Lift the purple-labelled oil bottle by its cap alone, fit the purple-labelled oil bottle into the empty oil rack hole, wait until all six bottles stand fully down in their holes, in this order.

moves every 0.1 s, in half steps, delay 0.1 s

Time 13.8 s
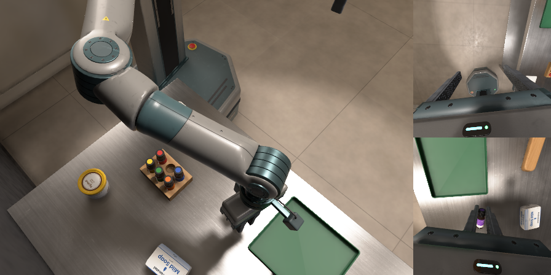C561 R520697299496599490416491446021e450616349 L581632417500600500445500416128e596576501

R494472508459518488500
R494486508459516488500
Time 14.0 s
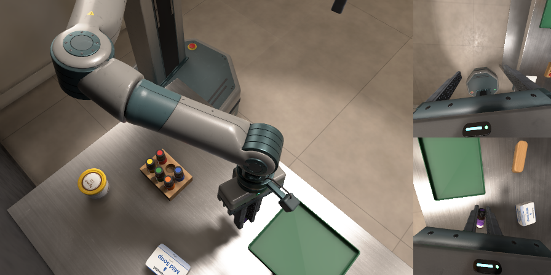C561 R520692299499597477413488452021e443613349 L581632417500600500445500416128e596576500

R494492508457516488500
R494494508457518486500
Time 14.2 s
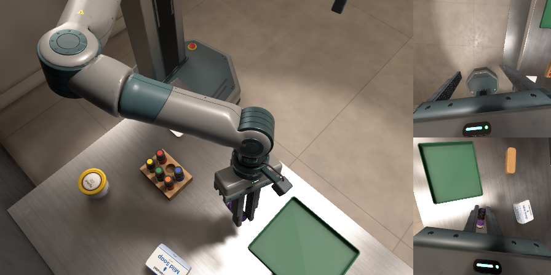C561 R519691300501593463410485459021e437613350 L581632417500600500445500416128e596576500

R493496510457518486500
R493496510457518486500
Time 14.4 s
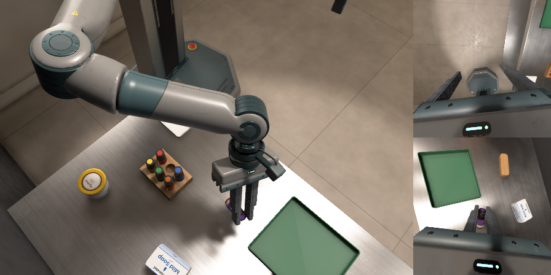C561 R519691300502589454408484464021e435614350 L581632417500600500445500416128e596576500

R495496510457516488500
R496494508457516488500
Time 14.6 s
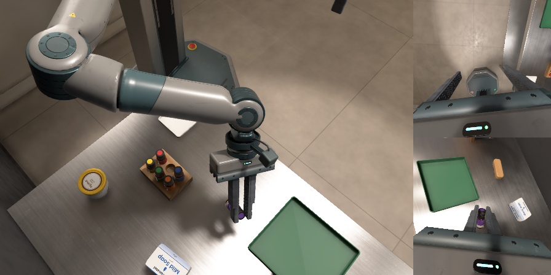C561 R518691300503582443406484471021e434615350 L581632417500600500445500416128e596576500

R494494508457518488500
R494496508457518488500e530520496
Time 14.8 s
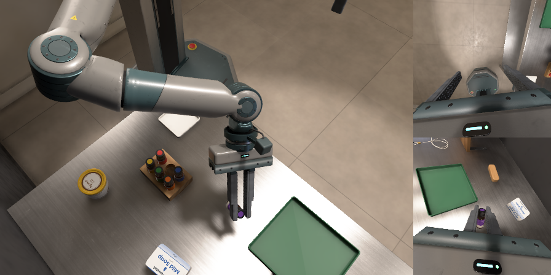C561 R518690301503574433404484478021e434617350 L581632417500600500445500416128e596576500

R494496508457518488500e540520496
R496496506457518488500
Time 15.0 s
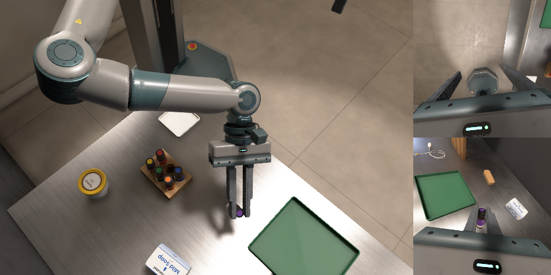C561 R517690301502565424402485485021e435619350 L581632417500600500445500416128e596576500

R494500506457518488500
R496504506457518488500e564534497
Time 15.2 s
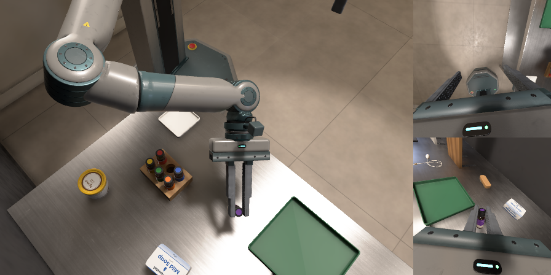C561 R517690302500555416401487492021e439620349 L581632417500600500445500416128e596576500

R496510508457518488500e588516499
R496508506455518488500e614496502
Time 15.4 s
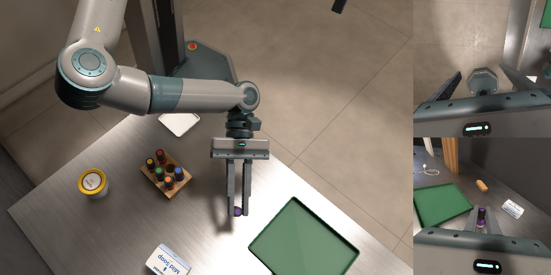C561 R516691302496541409400491500021e446624349 L581632417500600500445500416128e596576500

R496502504455518488500e626490507
R498498502466514490500
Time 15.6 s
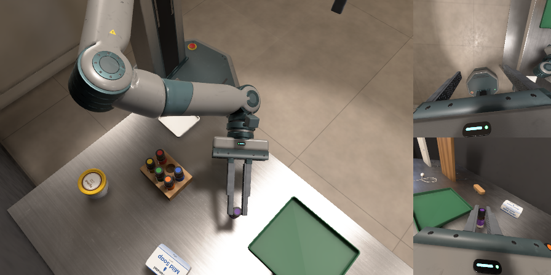C561 R516692302494532405400495505021e451623349 L581632417500600500445500416128e596576500

R498496502480508495500e556500505
Le496506494
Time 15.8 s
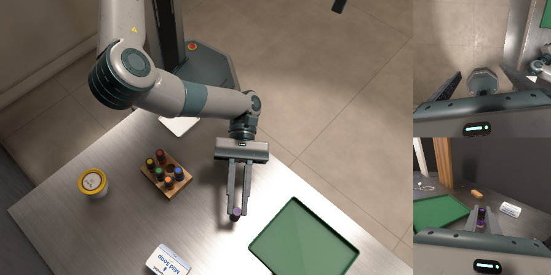C561 R516692302490520403400499510021e461623349 L581632417500600500445500416128e596576500

hold
hold
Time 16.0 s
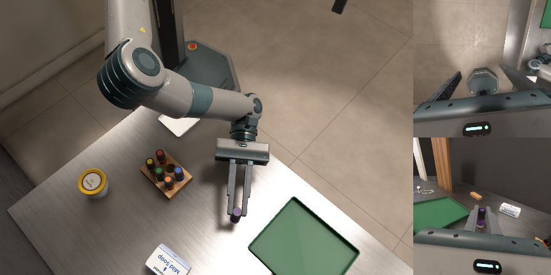C561 R516692302489517402401500511021e464622350 L581632417500600500445500416128e595576500

hold
hold
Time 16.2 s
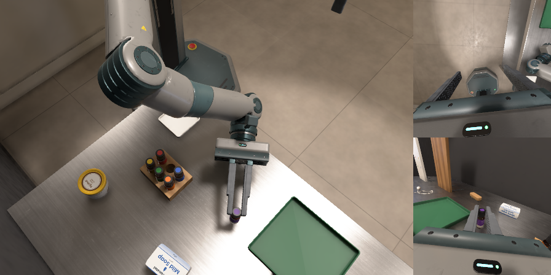C561 R515692302489517402401500511021e464622350 L581632417500600500445500416128e596576500

hold
hold
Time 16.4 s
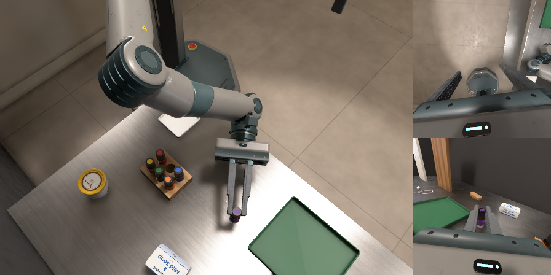C561 R516692302489517402401500511021e464622350 L581632417500600500445500416128e596576500

hold
R500500502500500498500
R500506502
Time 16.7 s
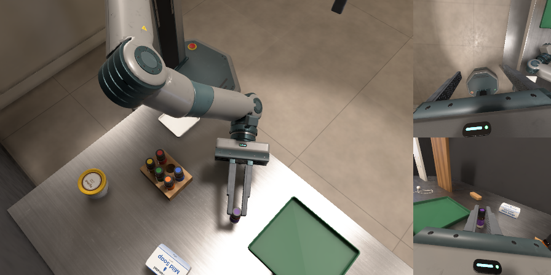C561 R516692302489518402401500511021e464622350 L581632417500600500445500416128e596576500

R500510502500500496500
R500512502498500496500
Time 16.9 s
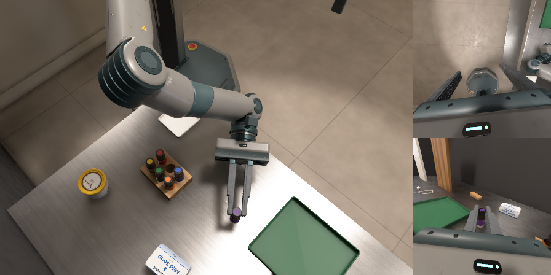C561 R516693302489518402401500511021e464622350 L581632417500600500445500416128e596576500

R500512502
R498510502
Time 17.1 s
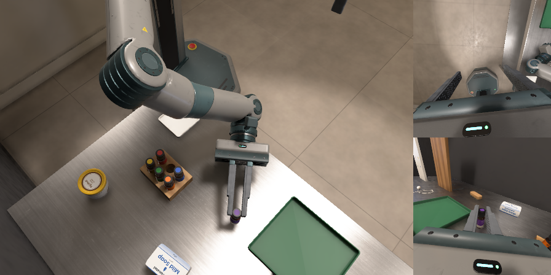C561 R516694302489518402401502511021e464623350 L581632417500600500445500416128e596576500

hold
R500496502
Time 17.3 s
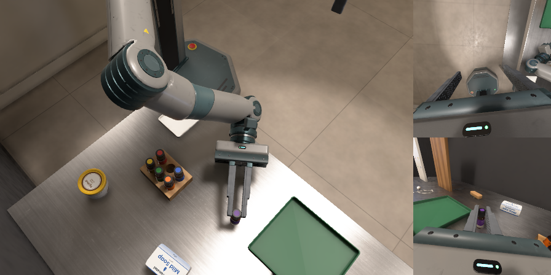C561 R516695302489517402401502511021e465624350 L581632417500600500445500416128e596576500

hold
hold
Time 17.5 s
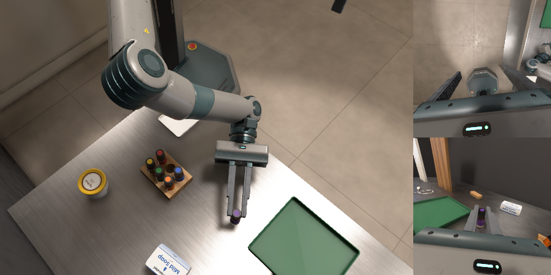C561 R516695302489517402401502511021e465624350 L581632417500600500445500416128e596576500

hold
R498496504
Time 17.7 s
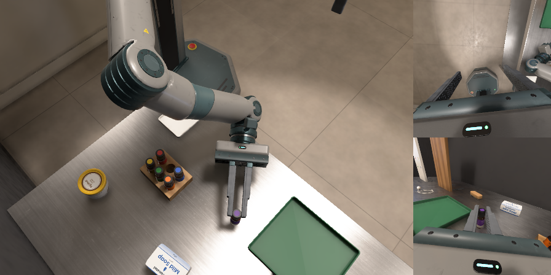C561 R516695302489517402401502511021e464624350 L581632417500600500445500416128e596576500

hold
R498498504500500500525
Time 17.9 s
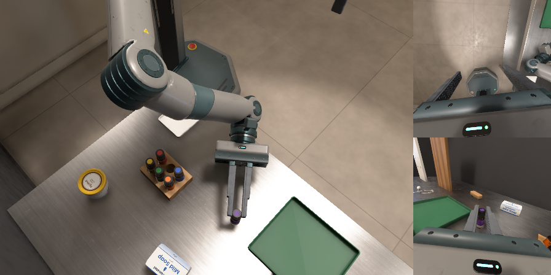C561 R516695302489517402401502511021e464624350 L581632417500600500445500416128e596576500

hold
hold
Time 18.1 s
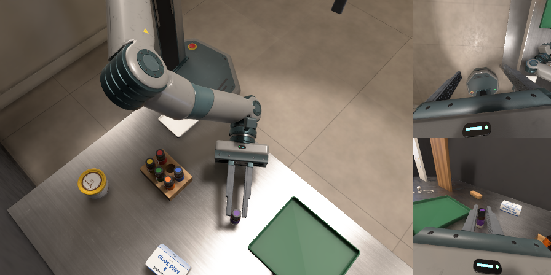C561 R516695302489517402401502511042e464624350 L581632417500600500445500416128e596576500

R500496502
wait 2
R498496502512498499494
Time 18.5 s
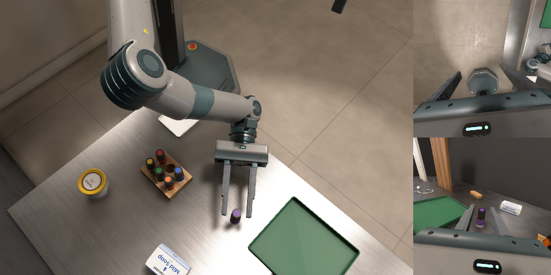C561 R516695302489517402401502511046e464624350 L581632417500600500445500416128e596576500

R498498500524496499500
R498498500534494500500
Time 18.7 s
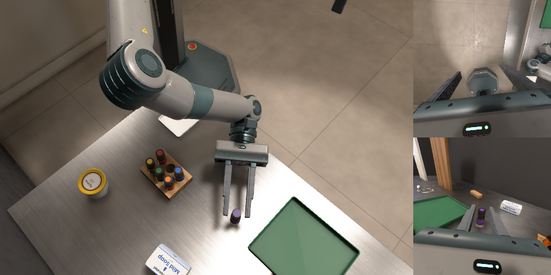C561 R515695302490523403401502511040e462622349 L581632417500600500445500416128e596576500

R500498502540492498500
R502496502542492498500
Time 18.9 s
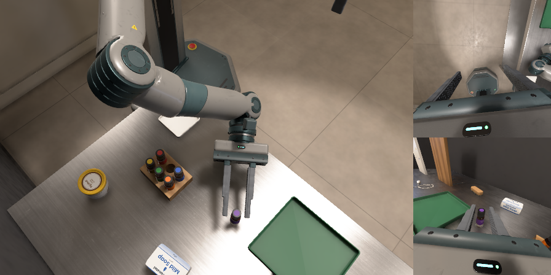C561 R515695302491530405400501509040e459621349 L581632417500600500445500416128e596576500

R502496502544492498500e428482498
R502496502544492498500
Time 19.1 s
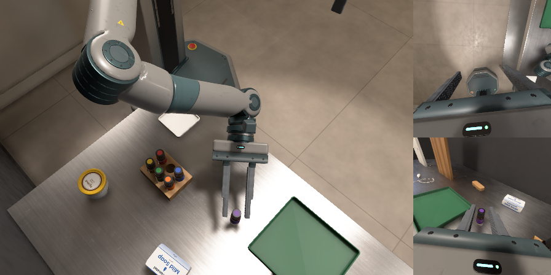C561 R516695302494545411400500507040e450616349 L581632417500600500445500416128e596576500

R500496502544492498500
R500494504544490498500
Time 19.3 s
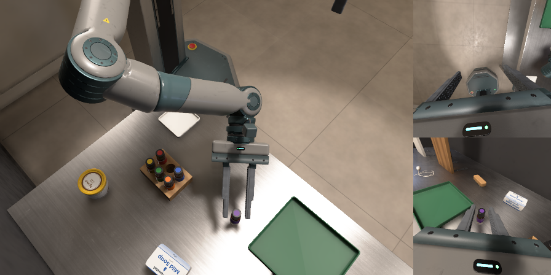C561 R516695302496554416400500505040e447616349 L581632417500600500445500416128e596576500

R500494504544490498500
R502494506538492498500
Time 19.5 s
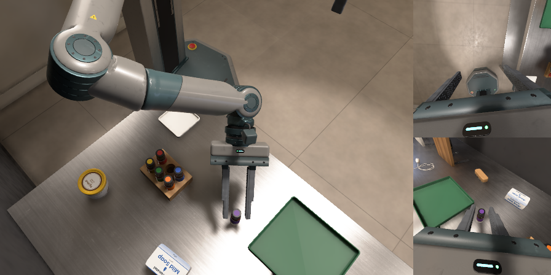C561 R516695302498564423400500502040e442614349 L581632417500600500445500416128e596576500

R502494506530494498500
R502496504518496499500
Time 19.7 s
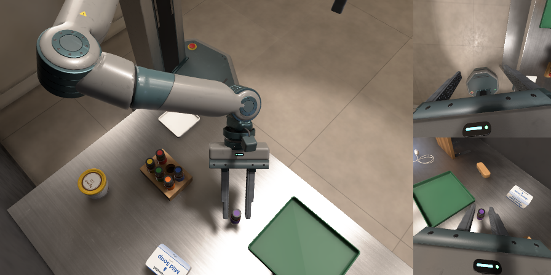C561 R516695302500573431400500500040e438613349 L581632417500600500445500416128e596576500

hold
R500496502504500500500
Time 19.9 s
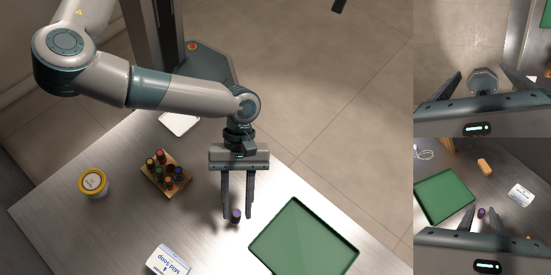C561 R516695302501576435400501499040e436612350 L581632417500600500445500416128e596576500

hold
hold
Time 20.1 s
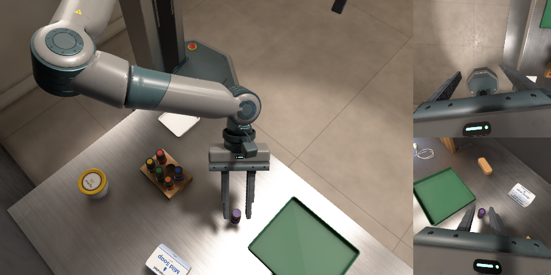C561 R516695302501577436400500499040e436612350 L581632417500600500445500416128e596576500

R498498504500500500460
hold
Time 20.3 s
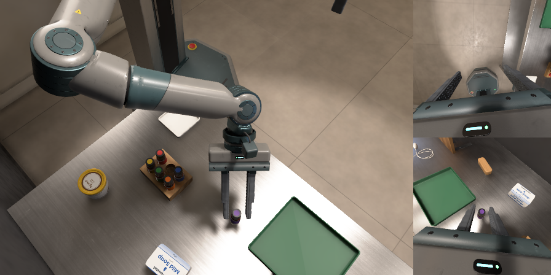C561 R516694302501577436400500499040e436612350 L581632417500600500445500416128e596576500

hold
hold
